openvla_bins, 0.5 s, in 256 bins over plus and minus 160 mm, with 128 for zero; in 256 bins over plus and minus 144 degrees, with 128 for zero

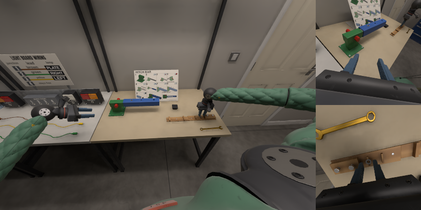R 361 79 866, 0 75 66, -100 4 -4, 27. L -437 51 688, 67 5 74, 62 52 -59, 55. Camera 675, 0 -75 -66

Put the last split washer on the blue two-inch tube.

127 132 132 128 128 128 63 128 128 128 128 128 128 127
